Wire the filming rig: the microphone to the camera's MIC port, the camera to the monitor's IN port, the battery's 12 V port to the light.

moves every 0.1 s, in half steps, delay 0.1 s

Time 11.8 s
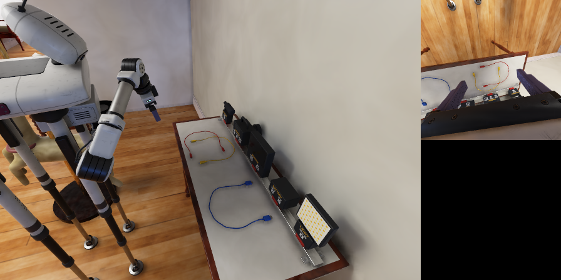C538 R438616449512594531457477587110e412611359

hold
R498500501
R497500507502498503500
R491502515507496507500e500500500
R485502526513494511500e495500499
R480500536517492513500e493500497
R473496547523490519500e497500499
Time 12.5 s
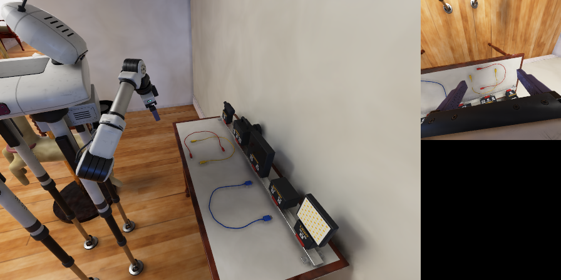C538 R435616453506593537456469584110e412611359

R468492555529490524500e497502499
R465484561534492529500e495500499
R463476567539494533500e492498498
R466464570544498537500e492500498
R472450573548502541500e492500498
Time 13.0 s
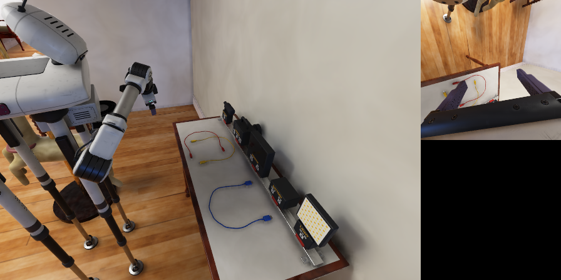C538 R426611471479573565464433565110e410610358

R485436572551508546500e493502497
R504424568554514549500e492502495
R528416560555522551500e492504495
R555416551555532555500e488504496
R583422540553542559500e485502495
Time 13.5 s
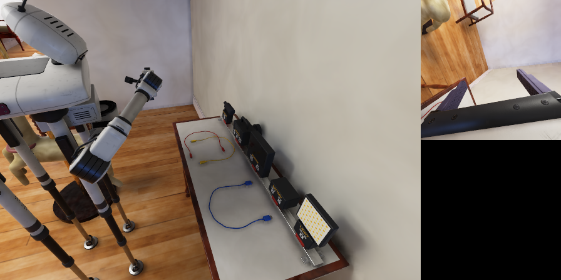C538 R428594486469529591501405531110e409610358

R613436524546550561500e485502495
R641456508540556565500e488502496
R661486488533562566500e485502495
R673522469525568567500e485502495
R672558451517570569500e485502495
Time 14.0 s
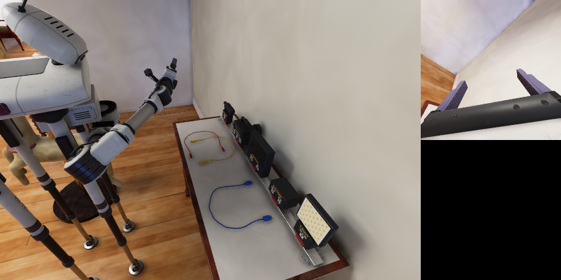C538 R461583489513486598555419481110e406610357

R653578439510566566500
R621570438504560556500e494512494
R584540446501550544500e506516499
R553526456495540538500e513522499
R530534465491530538500e518526498
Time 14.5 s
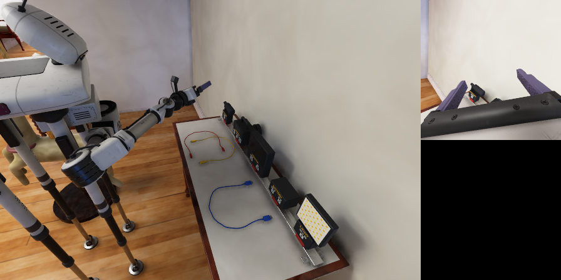C538 R494598473567502574567456441110e406613356

R517566471487526548500e516516500
R509620473485528563500e510486505
R502668466486534577500e502460511
R492680453486540577500e497450511
R482662440485544568500e496448512
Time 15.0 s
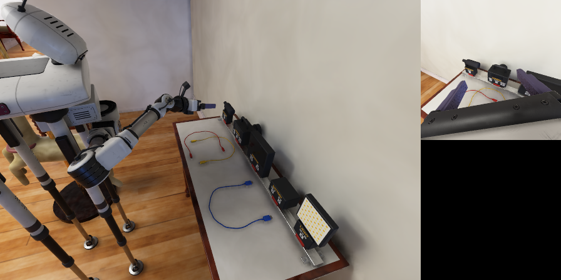C538 R496626465571544555567484427110e408610357

R473636437485542556500e497452514
R471610438486538546500e497458514
R471586445487534536500e497466511
R475564455489528528500e501476509
R479544466493520519500e498478508
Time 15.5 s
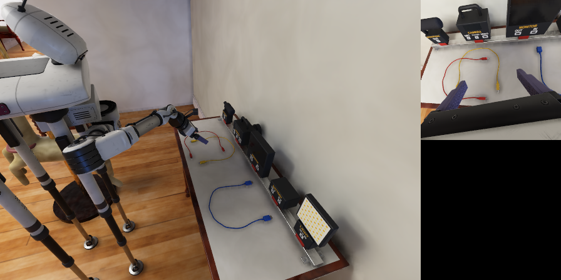C538 R489657450558577526541500409110e407601360

R487524480496512512500e500488504
R494510490e499494503
hold
hold
hold
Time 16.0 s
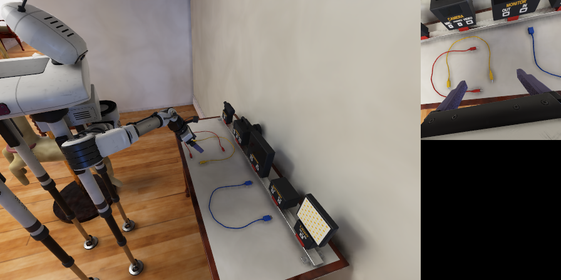C538 R487661446554582520534500406110e406599361

Re503504501
Re507526493
Re509532492
hold
hold
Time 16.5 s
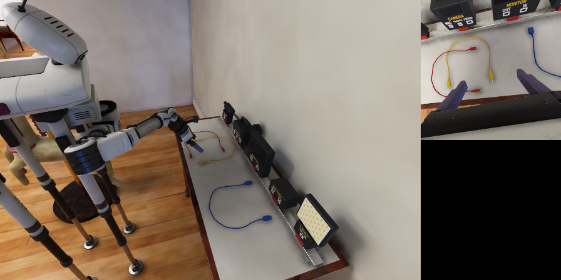C538 R487661447554582520534500406110e407603359

hold
B500498499
B500493495
B500485488
B500476482
B500469477
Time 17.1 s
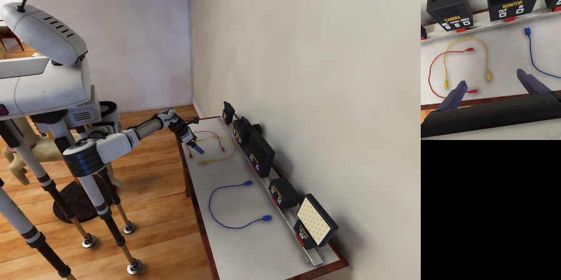C538 R489661440554582518532500405110e408603352

R502500499500500500500 B500464473
R500500500 B499462471
B499461471
B500464472
B500468475
